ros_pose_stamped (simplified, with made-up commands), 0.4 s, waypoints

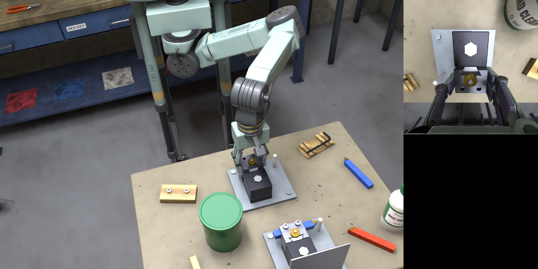R 679 144 75, 0 0 -100, 15 -99 0, 56. Base. Camera 1336 40 903, -69 -2 -72, 9 99 -11
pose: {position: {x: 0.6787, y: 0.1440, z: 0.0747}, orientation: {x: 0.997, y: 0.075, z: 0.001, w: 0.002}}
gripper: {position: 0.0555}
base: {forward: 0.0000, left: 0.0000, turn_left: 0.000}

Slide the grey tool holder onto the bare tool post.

pose: {position: {x: 0.6787, y: 0.1441, z: 0.0653}, orientation: {x: 0.997, y: 0.075, z: 0.002, w: 0.002}}
gripper: {position: 0.0459}
base: {forward: 0.0001, left: 0.0000, turn_left: 0.000}
